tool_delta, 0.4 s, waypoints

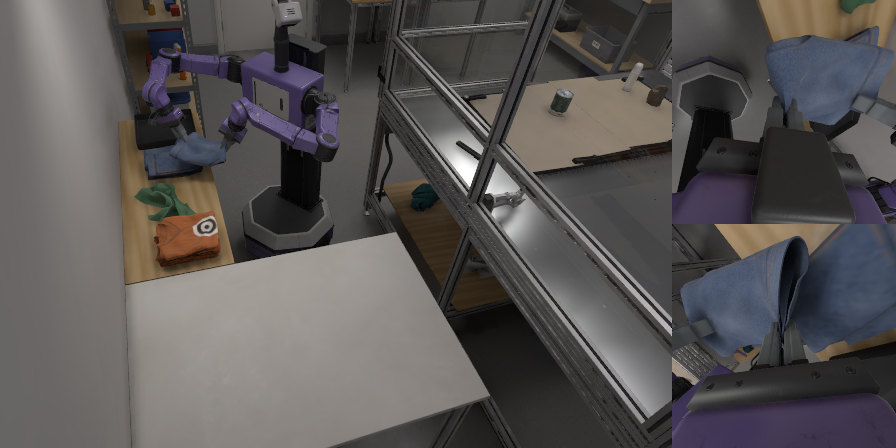R -534 1175 1638, 41 91 -10, -88 43 20, 9. L -360 1175 1598, -41 90 10, -88 -43 19, 9. Base. Camera 1329, 5 70 71, 100 -7 0

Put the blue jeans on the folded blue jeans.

R537621460480482452496 L460625576500522454496 B500500500
